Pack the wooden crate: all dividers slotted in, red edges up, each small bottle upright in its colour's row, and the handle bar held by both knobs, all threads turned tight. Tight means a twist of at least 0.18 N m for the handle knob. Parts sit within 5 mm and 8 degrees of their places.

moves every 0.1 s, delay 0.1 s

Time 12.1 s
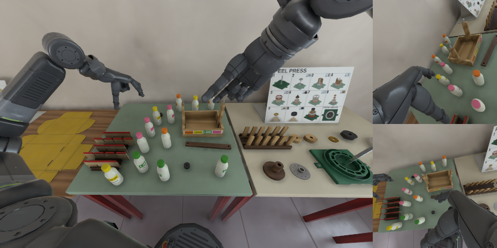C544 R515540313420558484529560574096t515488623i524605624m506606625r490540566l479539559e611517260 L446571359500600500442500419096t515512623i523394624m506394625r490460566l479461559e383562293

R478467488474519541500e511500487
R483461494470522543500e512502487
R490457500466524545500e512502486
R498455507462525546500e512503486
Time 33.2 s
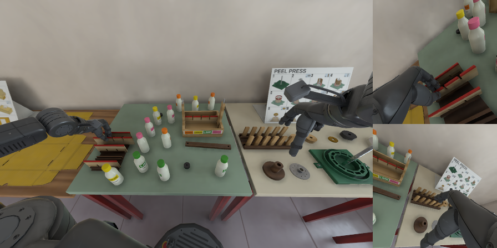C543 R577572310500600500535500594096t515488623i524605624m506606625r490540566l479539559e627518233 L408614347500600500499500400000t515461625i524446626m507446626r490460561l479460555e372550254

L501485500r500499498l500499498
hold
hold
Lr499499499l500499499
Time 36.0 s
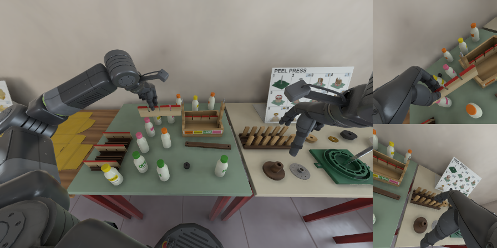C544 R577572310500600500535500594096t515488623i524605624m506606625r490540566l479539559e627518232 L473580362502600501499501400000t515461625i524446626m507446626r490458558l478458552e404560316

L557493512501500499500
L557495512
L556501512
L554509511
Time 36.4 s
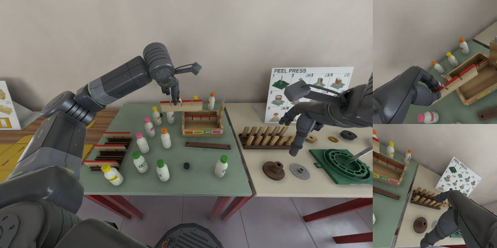C544 R577572310500600500535500594096t515488623i524605624m506606625r490540566l479539559e626518232 L494579367502600501498501400000t515461625i524446626m507446626r490458558l478458552e420559326

L547523509501500499500
L537536507e528514506
L523544505
L511543502
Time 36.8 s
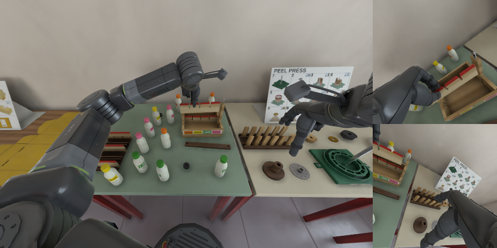C544 R577572310500600500535500594096t515488623i524605624m506606625r490540566l479539559e626518232 L514588372502600502498502400000t515461625i524446626m507446626r490458558l478458552e437562331

L503532500
L500519499
L499507499
hold
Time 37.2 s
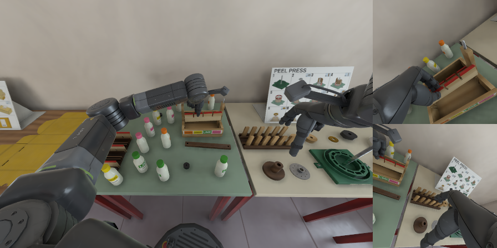C544 R577572310500600500535500594096t515488623i524605624m506606625r490540566l479539559e626518232 L517602372503600502498502400000t515461625i524446626m507446626r490458558l478458552e439569331

hold
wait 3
L498498499
L497498499
hold
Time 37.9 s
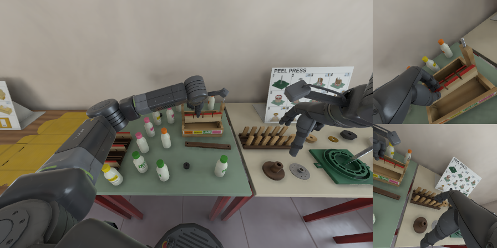C544 R577572310500600500535500594096t515488623i524605624m506606625r490540566l479539559e626518232 L517602372503600502498502400000t515461625i524446626m507446626r490458558l478458552e438569331

hold
hold
L499500500501501500500
L499501501
L499503501
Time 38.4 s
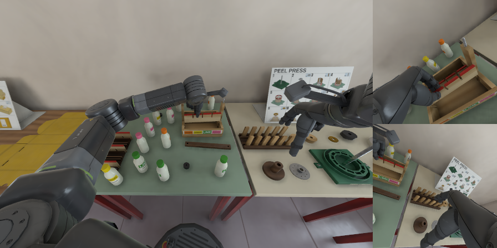C544 R577572310500600500535500594096t515488623i524605624m506606625r490540566l479539559e626518232 L516602373503600503498503400000t515461625i524446626m507446626r490458558l478458552e437570330

L499503500
L499502499
L500501499500500501500
L500502499500500502500
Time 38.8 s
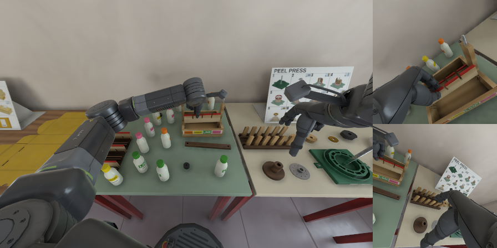C544 R577572310500600500535500594096t515488623i524605624m506606625r490540566l479539559e626518232 L516604373503600503498503400000t515461625i524446626m507446626r490458558l478458552e438570330

L501502499500500503500
L501501499
L501501499
L499502499
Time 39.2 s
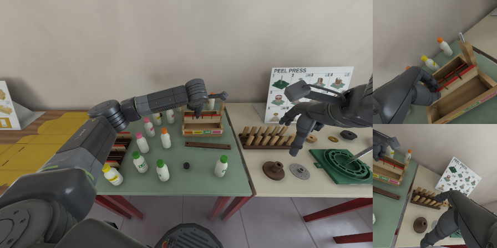C544 R577572310500600500535500594096t515488623i524605624m506606625r490540566l479539559e626518232 L517605373500600503497503400000t515461625i524446626m507446626r490458558l478458552e439570331

L499502499
L499501499
Li500504499m499505497r500499500
hold
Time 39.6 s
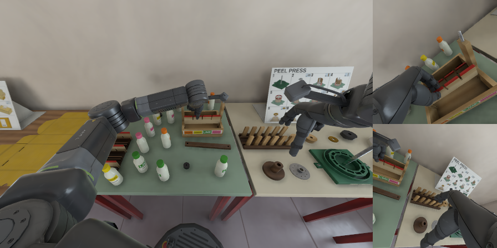C544 R577572310500600500535500594096t515488623i524605624m506606625r490540566l479539559e626518232 L517606373500600503497503400000t515461625i524446626m507446626r490458558l478458552e439571331

hold
L499506499
L499514499
L499520500
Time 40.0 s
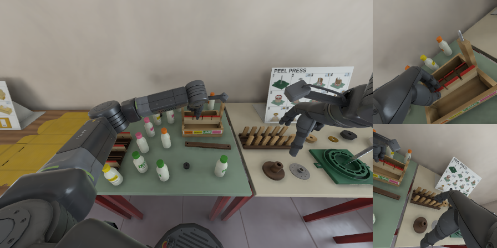C544 R577572310500600500535500594096t515488623i524605624m506606625r490540566l479539559e626518232 L517608373500600503497503400000t515461625i524446626m506446625r490458558l478458552e439572330

L500519500e499506499
L500516499
L499512499t500493498i499503499m500503499
L499507499t500498500i500501500m500501500
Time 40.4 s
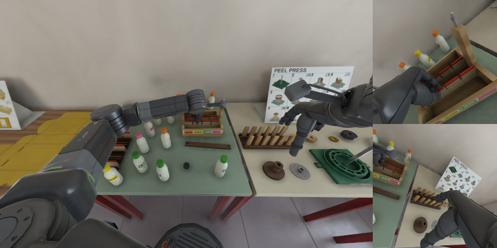C544 R577572310500600500535500594096t515488623i524605624m506606625r490540566l479539559e626518232 L517615373500600503497503400000t515461625i524446626m506446625r490458558l478458552e438574330

Lt500501500i500499500m500499500
Lt500501500i500499500
L500497499t500502500i500498500m500498500
L500486499t500502500i500497500m500497500
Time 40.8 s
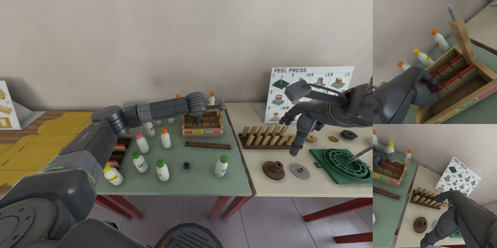C544 R577572310500600500535500594096t515488623i524605624m506606625r490540566l479539559e626518232 L516617373500600503497503400003t515463625i525444626m506445626r490458558l478458552e438575330

L500472499t500505500i500494500m500495500r500501501l500501501
L499457499t500506499i499493499m500494499r500500503l501502503
L498447499t500504499i499496499r500500504l500501502e502474504
L493443499r500500504l501502503e498472503
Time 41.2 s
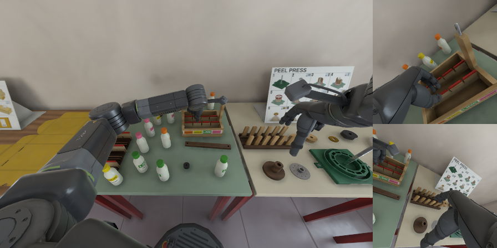C544 R577572310500600500535500594096t515488623i524605624m506606625r490540566l479539559e626518232 L516604373500600503498503400014t515468625i524438626m506439625r490458560l479460554e439568331

L487445498r500500503l501502503e493473501
L476450496
L467456495r500500502l500500502
L456467493
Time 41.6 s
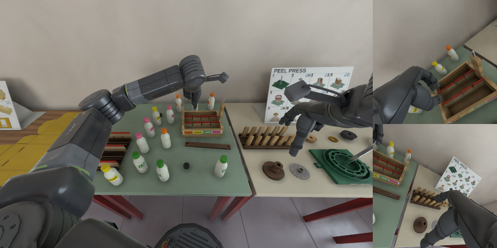C544 R577572310500600500535500594096t515488623i524605624m506606625r490540566l479539559e626518232 L509583372500600503498503400016t515469624i524437625m506438625r490458563l479462557e433559330

L449478492
L445489492r500501501l500499501
L444497492499500500500
L444502492r500501501e451501473
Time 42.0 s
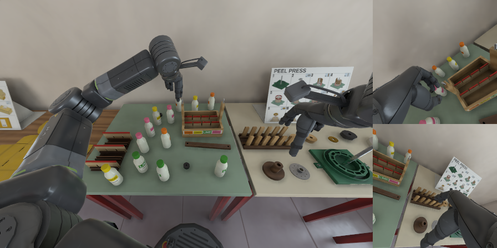C544 R577572310500600500535500594096t515488623i524605624m506606625r490540566l479539559e627518232 L489575369500600503497503400016t515469624i524437625m506438625r490459565l478461559e415558323

L444504492
L445505491
L445505491499500500500
L444505491
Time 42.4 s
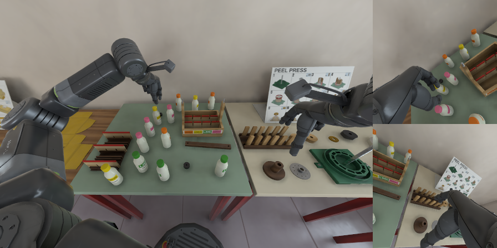C544 R577571310500600500535500594096t515488623i524605624m506606625r490540566l479539559e627518232 L466577366500600502497502400016t515469624i524437625m506438625r490460566l478461559e395558309

L445504491
L445505491
L444505491
L445505492499500500500
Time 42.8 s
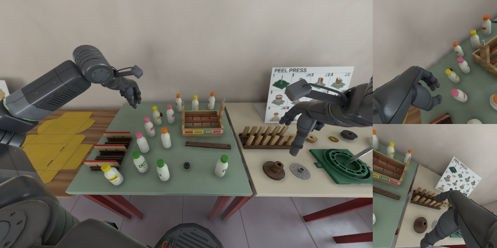C544 R577571310500600500535500594096t515488623i524605624m506606625r490540566l479539559e627518232 L446579363500600502497502400016t515469624i524437625m506438625r490460566l478461559e384557294

L446506492
L447511492
L448517492
L454527493e492494463
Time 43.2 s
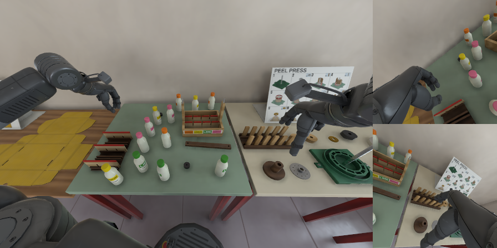C544 R577571310500600500535500594096t515488623i524605624m506606625r490540566l479539559e627518232 L423583360500600501497501400016t515469624i524437625m506438625r490460566l478461559e375553274

L461535494500499500500
L472543496
L481548498
L491541499
